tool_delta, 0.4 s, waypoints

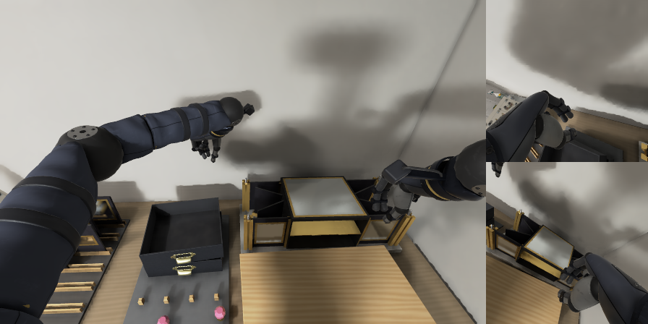R 303 356 323, 0 100 0, 6 0 100, 17, tips 15 31 124, 24 63 125, 7 63 125, -10 40 66, -21 39 59. L -112 405 611, -5 100 1, 74 5 -67, 18, tips 15 -30 125, 23 -63 125, 7 -63 126, -10 -40 66, -22 -39 60. Base. Head 13 35. Camera 689, 0 57 82, 100 0 0

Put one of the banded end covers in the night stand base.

R500500499500500500501t500500500i500500500m500500500r500500499l500500500 L358436511499502532501t500501500i500500500m500499500l500500500 B500500500
